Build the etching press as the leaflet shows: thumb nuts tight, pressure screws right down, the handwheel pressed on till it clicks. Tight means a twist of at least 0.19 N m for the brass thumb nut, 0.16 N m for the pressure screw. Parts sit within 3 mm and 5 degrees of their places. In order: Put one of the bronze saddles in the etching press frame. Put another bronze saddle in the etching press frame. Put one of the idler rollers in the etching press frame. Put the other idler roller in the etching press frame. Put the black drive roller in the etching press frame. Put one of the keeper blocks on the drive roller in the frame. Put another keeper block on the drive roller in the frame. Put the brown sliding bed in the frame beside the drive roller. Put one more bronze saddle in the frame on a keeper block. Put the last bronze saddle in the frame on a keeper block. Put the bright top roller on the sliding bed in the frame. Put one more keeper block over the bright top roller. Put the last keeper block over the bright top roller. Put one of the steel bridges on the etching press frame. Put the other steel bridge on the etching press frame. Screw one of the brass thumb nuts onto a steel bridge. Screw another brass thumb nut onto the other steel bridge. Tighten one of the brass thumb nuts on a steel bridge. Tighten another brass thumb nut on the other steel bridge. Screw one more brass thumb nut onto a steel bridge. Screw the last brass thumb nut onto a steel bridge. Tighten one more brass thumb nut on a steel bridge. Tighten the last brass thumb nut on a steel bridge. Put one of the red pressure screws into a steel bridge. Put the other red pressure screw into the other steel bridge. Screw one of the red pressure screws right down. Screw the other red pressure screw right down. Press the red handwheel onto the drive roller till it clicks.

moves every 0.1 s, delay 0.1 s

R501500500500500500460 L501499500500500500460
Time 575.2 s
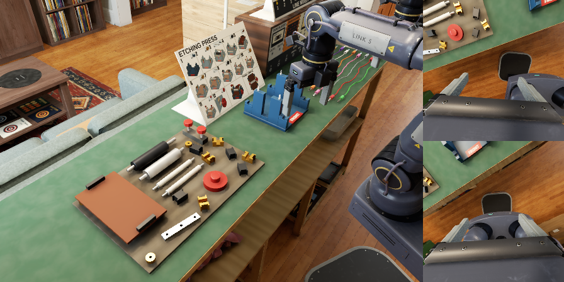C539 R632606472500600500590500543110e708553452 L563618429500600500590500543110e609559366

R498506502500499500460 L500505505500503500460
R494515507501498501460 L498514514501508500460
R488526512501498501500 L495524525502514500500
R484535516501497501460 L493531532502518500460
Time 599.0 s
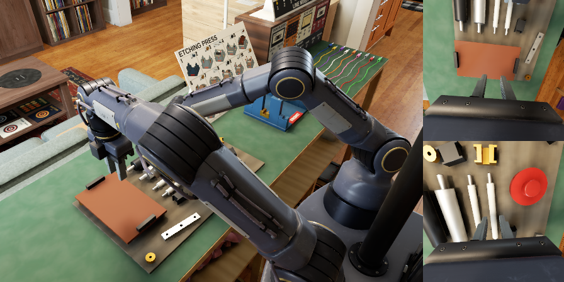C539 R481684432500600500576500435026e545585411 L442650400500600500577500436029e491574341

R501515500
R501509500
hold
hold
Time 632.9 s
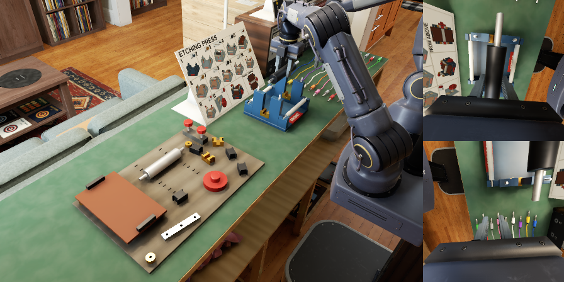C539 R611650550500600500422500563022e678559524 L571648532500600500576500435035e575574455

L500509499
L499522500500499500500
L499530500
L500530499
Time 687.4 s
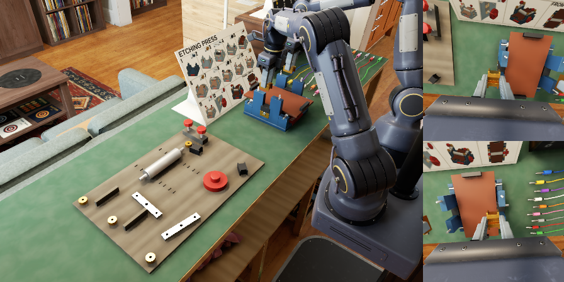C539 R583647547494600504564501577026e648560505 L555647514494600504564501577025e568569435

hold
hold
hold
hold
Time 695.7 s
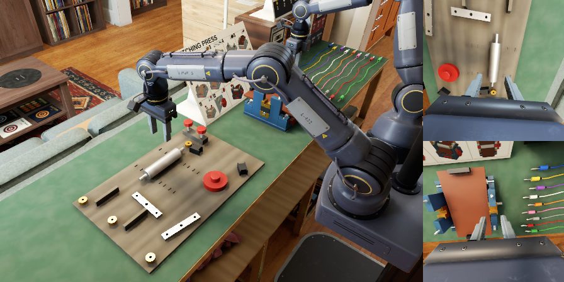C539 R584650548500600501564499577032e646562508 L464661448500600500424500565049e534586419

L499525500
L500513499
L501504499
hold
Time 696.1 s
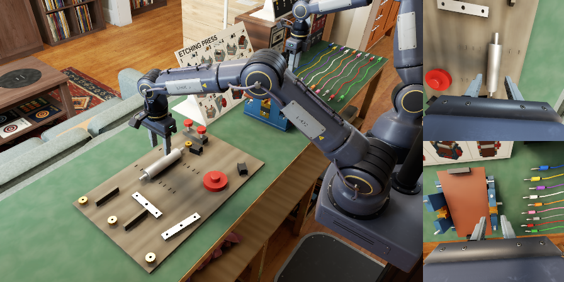C539 R584650548500600501564499577032e646562508 L463671448500600500424500565049e533588420

hold
L501510500500500500496
L501520500
L501524499
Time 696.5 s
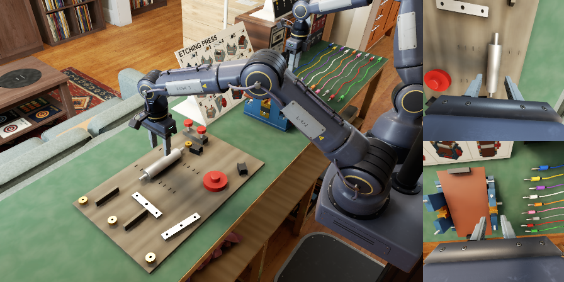C539 R584650548500600501564499577032e646562508 L463674448500600500424500565049e532590420

L501519499500500500506
L502517499
L501516499
L501515500
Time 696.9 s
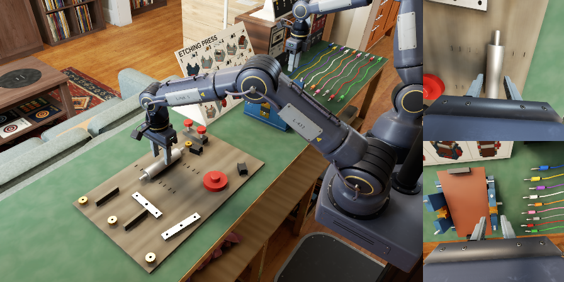C539 R584650548500600501564499577032e646562508 L463682448500600500424500565045e530593421

L501514500
L501508500
L501502499
hold
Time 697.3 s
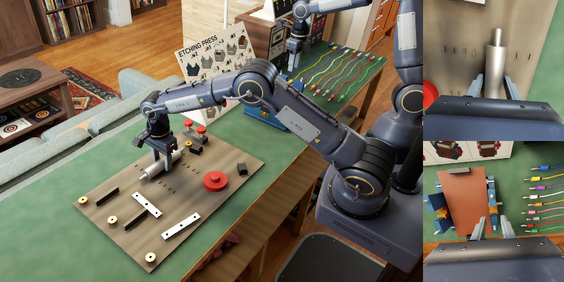C539 R584650548500600501564499577032e646562508 L463687448500600500424500565045e529595422

L501499500500500501460
L501499500500500501460
L501499500500500500460
hold
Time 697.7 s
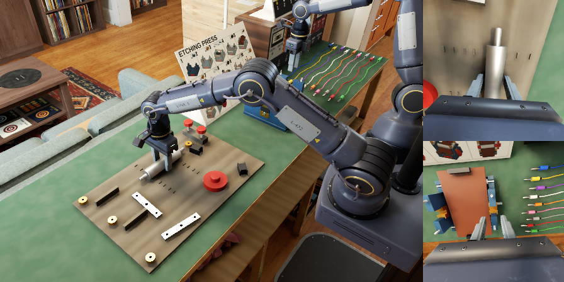C539 R584650548500600501564499577032e646562508 L463687448500600500424500565045e529595422

hold
L501499500500500500464
hold
hold
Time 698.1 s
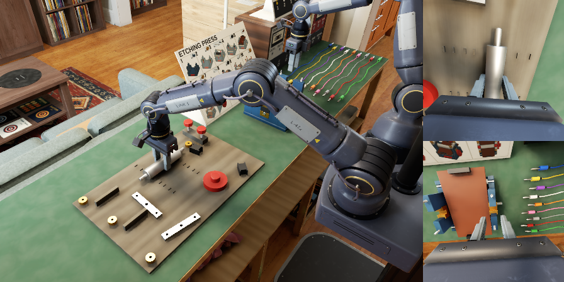C539 R584650548500600501564499577032e646562508 L463687448500600500424500565035e529595422

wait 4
R507499507 L501487500
R513499513 L501473500
R511499510 L500458500
R505499503 L502449499
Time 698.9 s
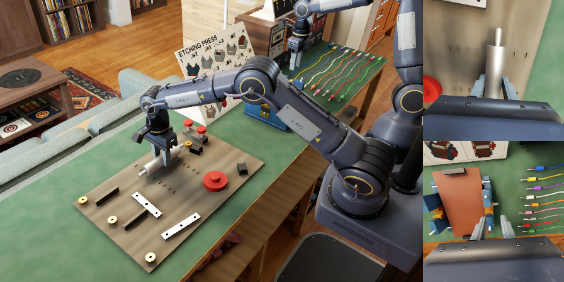C539 R588650552500600501564499577032e647562509 L463679448500600500424500565035e531591421

L504445501500503501500
L510448506500509500500
L522461516500521500500
L534476525500532500500
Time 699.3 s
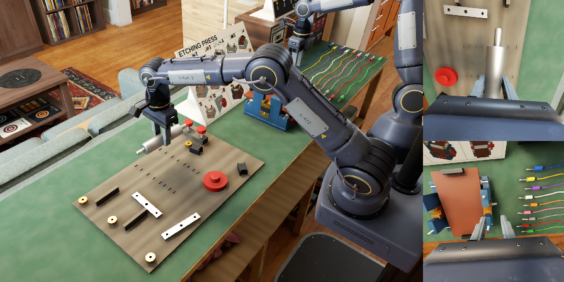C539 R587650551500600501564499577032e647562509 L467659451500600500435500576035e537582419

L541487528500537500500
L542491529500538500500
L543493530500539500500
L543493530500539499500
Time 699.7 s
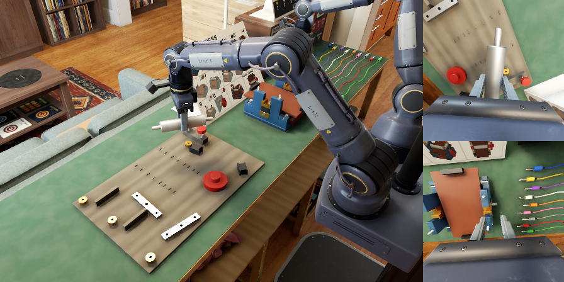C539 R588650552500600501564499577032e647562509 L485656464499600500487500599035e545574418

L541493528500538499500
L542493529501539500500
L541493529501538500500
L543493529500539500500
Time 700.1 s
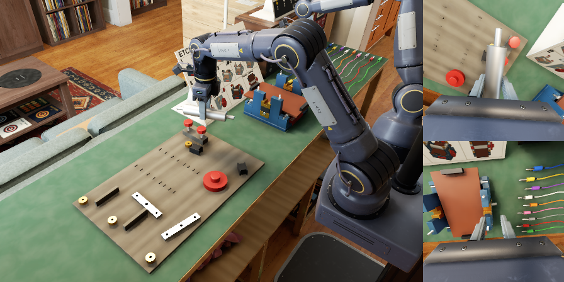C539 R588650552500600501564499577032e647562509 L502654477500600501543500590035e550570419

L542494528500538500500
L542493529500538499500
L541493529500538500500
L541493529500538500500
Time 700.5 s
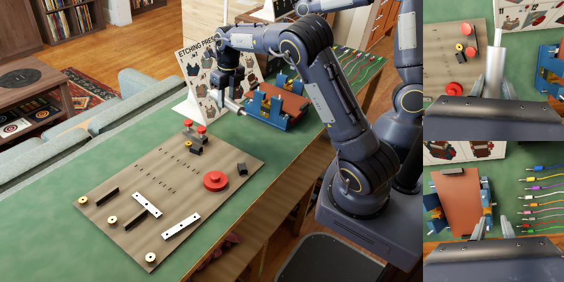C539 R588650552500600501564499577032e647562509 L520652490500600500586500552035e554570422

L541493528500538500500
L542493528501539500500
L542494528501539500500
R501499499 L542493529500538500500
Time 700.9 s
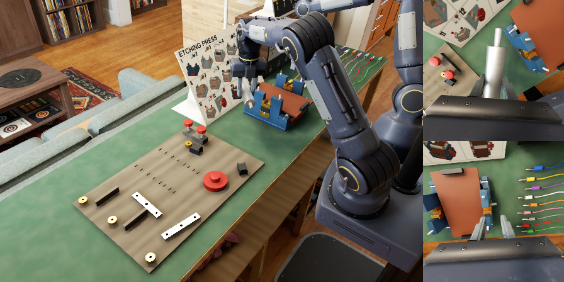C539 R588650552500600501564499577032e647562509 L538650502500600501600500496035e556571428

L541493529500538500500
L541493528500538500500
L534494523501532500500
L526495517501524500500e502509516
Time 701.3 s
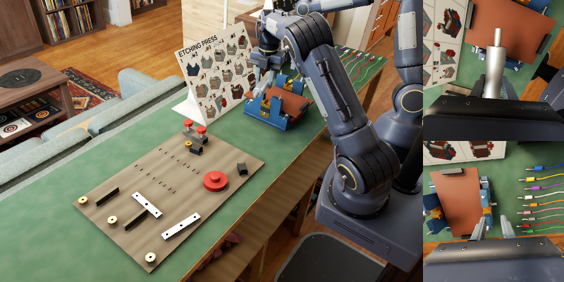C539 R588650552500600501564499577032e647562509 L554649514500600500584500445035e559574437

L514496508500513500500
hold
hold
hold
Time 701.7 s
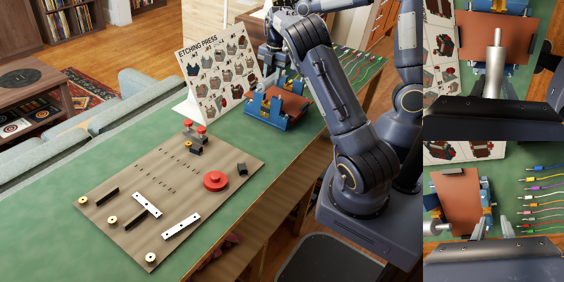C539 R588650552500600501564499577032e647562509 L558648517500600500577500436035e559576439

hold
hold
R500499498 L500497498
hold
L500497498
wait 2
B500495500
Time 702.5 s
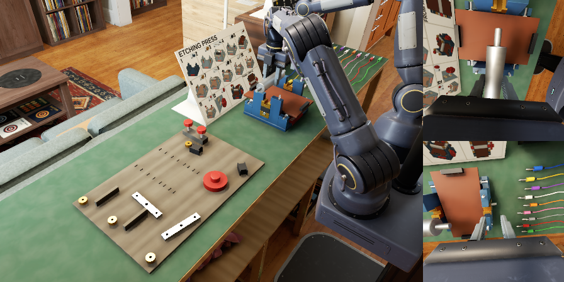C539 R588650552500600501564499577032e647562509 L557648516500600500577500436035e559575439

B500483500
B500468501
L503497502500501500500 B501459501
B501458501
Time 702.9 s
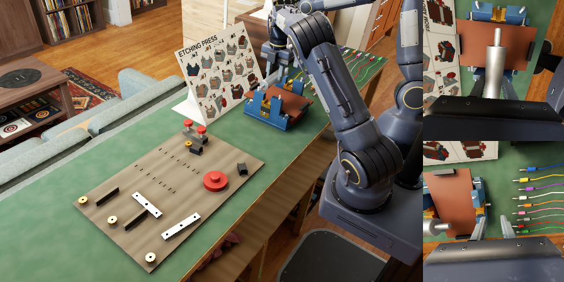C539 R595650560500600501564499577032e655562518 L564648525500600500577500436035e567575448

L501498500500500500500 B501467501
B500483501
hold
hold
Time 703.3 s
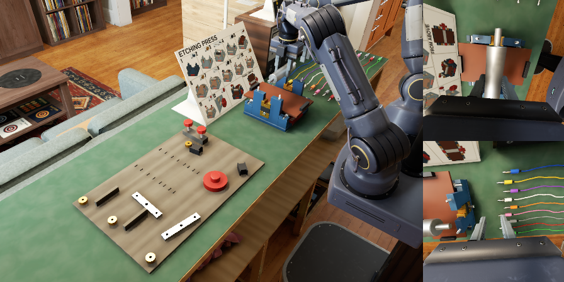C539 R600650568500600500564500577032e660562525 L570648532500600500577500436035e572575454

hold
hold
hold
hold
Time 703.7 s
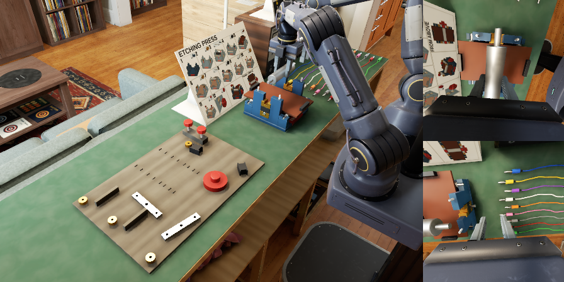C539 R600650567500600500564500577032e660562525 L570648532500600500577500436035e572576455

hold
L501507498
L502517498
L501524498
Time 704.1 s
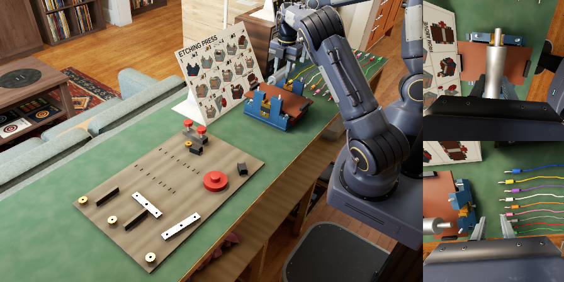C539 R600650567500600501564499577032e660562525 L570653532500600500577500436035e571576455

L500523498
L501522498
L501518499
L500509499
